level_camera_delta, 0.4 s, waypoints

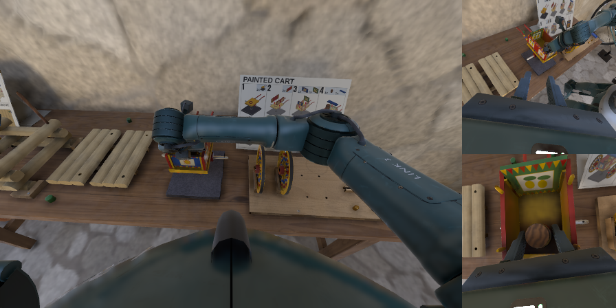R -129 393 375, -5 85 53, 100 0 8, 52. L -384 171 217, 59 64 49, 63 1 -77, 32. Base. Head 0 48. Camera 542, 0 74 67, 100 0 0

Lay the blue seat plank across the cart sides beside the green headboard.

R500484500500500500501 L500500500499500501500 B500500500 E502500
